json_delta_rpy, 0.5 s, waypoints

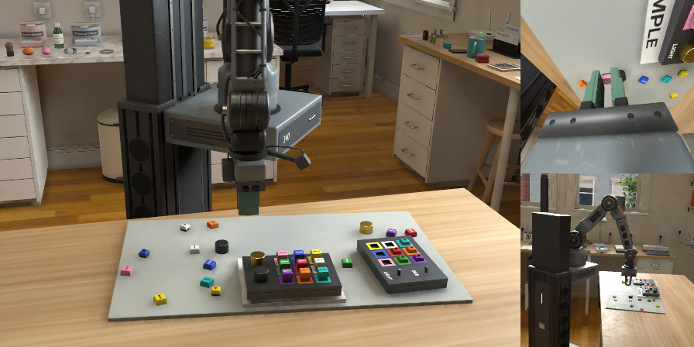R 213 -318 890, 0 0 -100, 53 -85 0, 14. Base. Camera 664 -1268 1392, -38 84 -38, 91 41 1

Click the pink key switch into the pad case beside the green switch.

{"arm": {"position": {"x": 203.5, "y": 7.4, "z": -3.1}, "rotation": {"roll": -0.2, "pitch": -0.4, "yaw": 2.6}, "grip": 0.00}}
